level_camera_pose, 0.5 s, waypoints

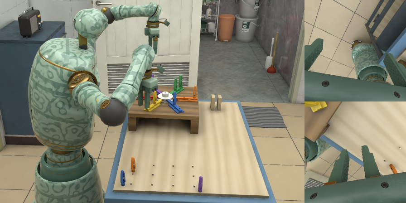R -30 675 1335, 1 100 1, 75 0 -66, 24. L 6 647 1972, -1 100 0, 21 0 -98, 110. Base. Camera 864, 0 44 90, 100 -1 0
R492669584501600501575500434024 L502662743499600500521500402110 B500500500

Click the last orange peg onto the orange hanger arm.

R484684537501600501559500419024
